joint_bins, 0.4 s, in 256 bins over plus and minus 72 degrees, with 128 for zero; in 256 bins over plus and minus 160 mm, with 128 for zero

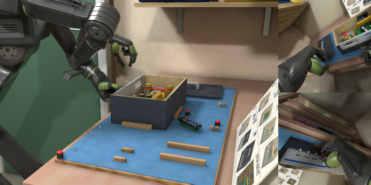R joints 78 16 -131 120 25 -104 -16, 401 -164 60, 83 -56 -4, 9 20 -97, 18, tips 14 30 125, 25 62 126, 6 64 125, -10 42 58, -21 41 53. L joints 26 16 -46 129 0 -98 41, 421 41 136, 17 -3 -98, -97 17 -18, 18, tips 15 -31 124, 24 -63 126, 6 -63 125, -10 -40 66, -22 -39 59. Torso joints 428. Base. Camera 384 -1222 390, 7 95 -29, 100 -7 -1

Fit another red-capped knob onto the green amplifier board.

128 128 128 128 128 127 128 62 129 129 128 127 125 127 128 127 128 128 126 132 128 127 132 128 128 128 128 128 128 128 47 128 128 128 128 128 128 128 128 128 128 128 128 128 128 128 128 128 128 128
